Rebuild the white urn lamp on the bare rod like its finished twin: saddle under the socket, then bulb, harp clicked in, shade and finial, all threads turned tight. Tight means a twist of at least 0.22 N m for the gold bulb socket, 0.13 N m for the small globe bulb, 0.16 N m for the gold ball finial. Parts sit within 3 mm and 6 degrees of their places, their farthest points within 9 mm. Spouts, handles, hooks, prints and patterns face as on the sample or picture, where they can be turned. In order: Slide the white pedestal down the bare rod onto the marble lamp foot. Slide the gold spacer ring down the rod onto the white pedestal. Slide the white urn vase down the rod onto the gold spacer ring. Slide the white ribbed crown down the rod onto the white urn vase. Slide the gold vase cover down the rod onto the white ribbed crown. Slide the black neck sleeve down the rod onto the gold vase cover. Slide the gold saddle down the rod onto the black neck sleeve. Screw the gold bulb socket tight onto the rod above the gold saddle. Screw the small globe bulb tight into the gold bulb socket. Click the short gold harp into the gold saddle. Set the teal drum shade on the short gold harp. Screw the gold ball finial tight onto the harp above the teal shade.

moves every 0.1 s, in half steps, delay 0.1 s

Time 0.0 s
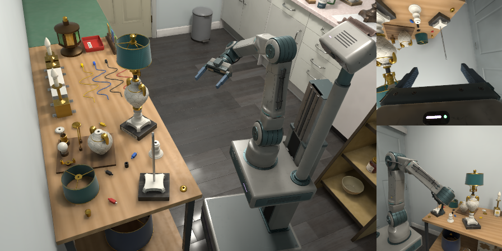C542 R532712559442532426576489436110e597650532

hold
B505500503
B516500511
B532501521
B546501531
B555502536
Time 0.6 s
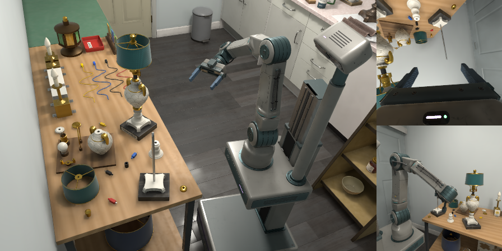C542 R519712552445532423579489440110e585650529

R497500498 B557502537
B554502535
B545501527
B531501519
R505500504 B515500509
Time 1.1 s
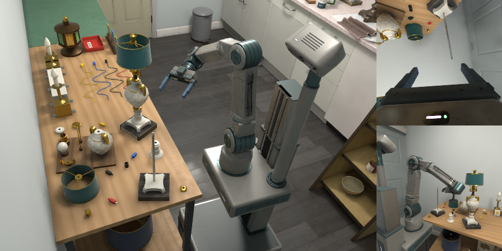C542 R491712535454533417585489449110e562650520

hold
hold
hold
hold
hold
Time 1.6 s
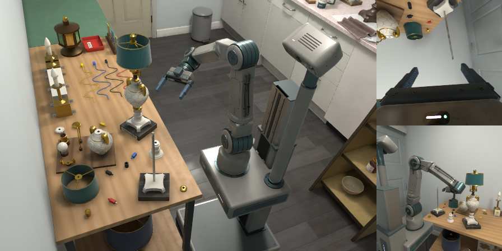C542 R490712534455532417586489449110e559650519

R496488495505500496460
R489478489512498494460
R474482475521496489477
R460496467529496485500
R455514463537494481500
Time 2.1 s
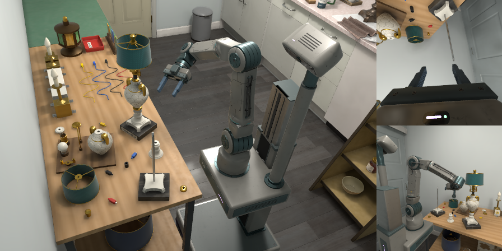C542 R485709530460547421586489450066e560650512

R458530466540494478500
R466542472540496478500
R471548478541496479500
R476552482543494480500
R481552485543494480500
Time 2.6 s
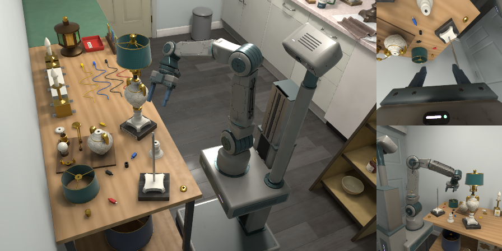C542 R477719523475576441586490451066e560649508

R486552489541496479500
R489554491541496479500
R489554494543496480500
R491554496543496480500
R494554495543496480500
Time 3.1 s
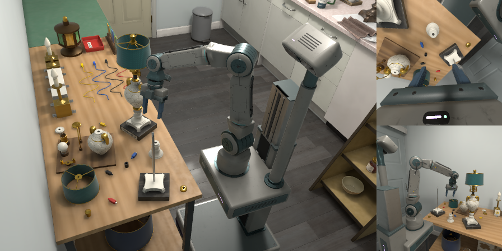C542 R473734521496597477587492451066e555650509

R496554499543496480500
R497556500543496480500
R499556502545496481500
R499560504545496481500
R501562506543496483500e431522525
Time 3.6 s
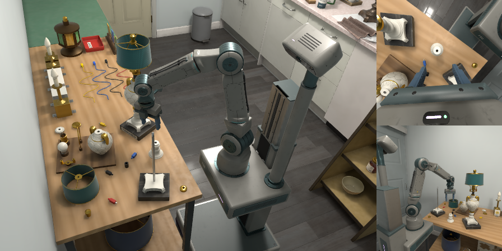C542 R473749521514598516588495453066e543652514

R503566510543496483500
R505568514543498483500
R508572516542498484500
R509572517537496485500
R508562516526498489500
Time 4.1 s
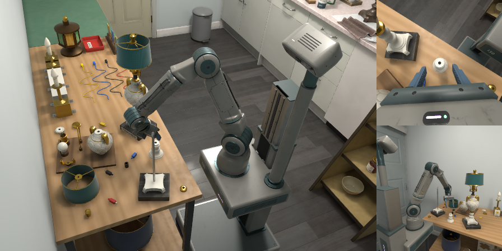C542 R474766524526583549589499454066e525659517

R506546512516498495500
R505524506
R503508502503500500500
hold
hold
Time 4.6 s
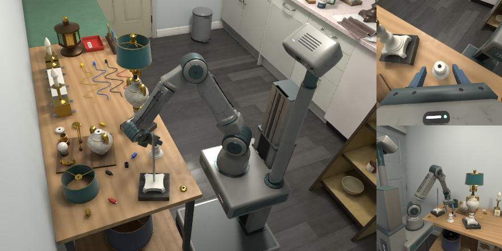C542 R475774526529577558589500455066e514665516

R504516505498500499500e490508513
R507534510
R506548515
R506548512
R507540510
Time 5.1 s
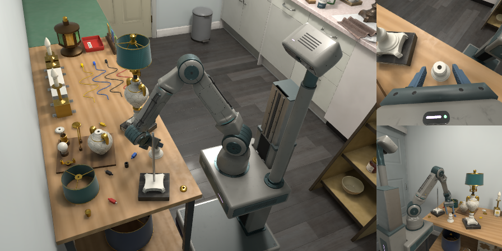C542 R476781528530577557589499455066e511668519

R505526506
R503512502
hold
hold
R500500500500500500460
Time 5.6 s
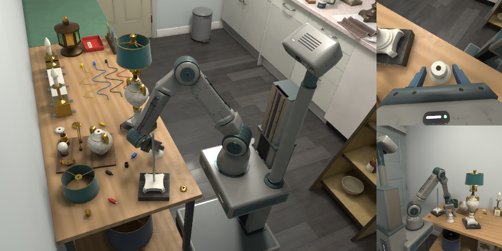C542 R477786529529577557589499455066e508671519

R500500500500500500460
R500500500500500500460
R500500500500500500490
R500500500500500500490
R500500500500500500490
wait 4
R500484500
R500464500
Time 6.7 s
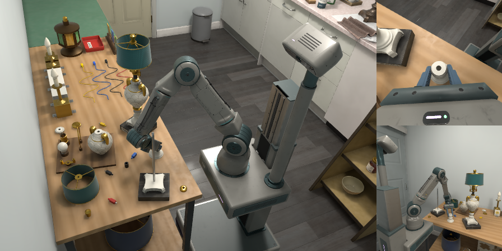C542 R477785529529577557589499455040e508670519

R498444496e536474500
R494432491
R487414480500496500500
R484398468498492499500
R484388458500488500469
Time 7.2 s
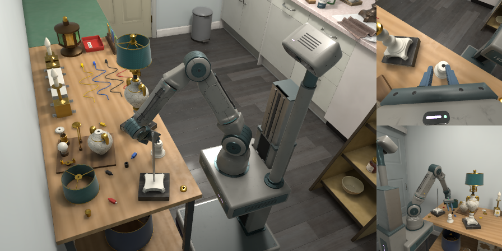C542 R475768526528577557590499457030e517664517

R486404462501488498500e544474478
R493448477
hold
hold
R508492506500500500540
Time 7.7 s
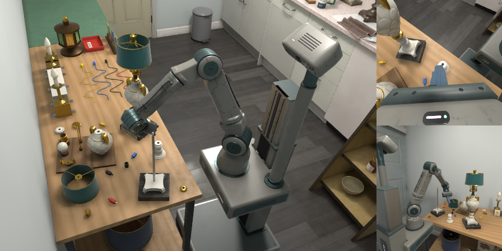C542 R473753520525577559593499463000e526658512

R516490509500500497540
R519518515499502494540
R515554517499504494531
R512584517501510498500
R512594517502512504500
